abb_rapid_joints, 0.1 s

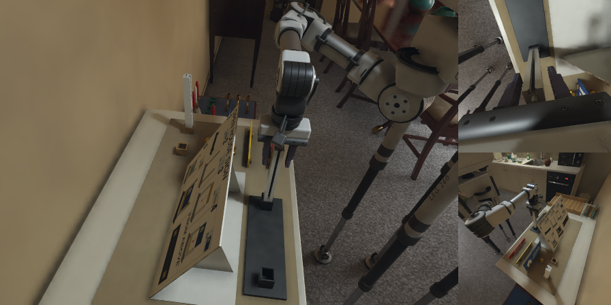R joints 41 105 -79 130 -72 89 0, 558 157 207, 0 0 -100, 100 0 0, 46. Torso joints 647. Base. Camera 654 683 698, 3 -74 -67, -99 -9 5
MoveAbsJ [41.3,104.6,-78.6,129.7,-71.5,89.2,-0.1], vmax, fine, tool0;
g_MoveTo 45.7;
Set_torso [646.6];
Set_base [0.0,0.0,0.0];

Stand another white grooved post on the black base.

MoveAbsJ [41.4,105.3,-76.9,129.1,-70.0,90.1,-0.4], vmax, fine, tool0;
Set_base [-0.3,-0.1,0.0];
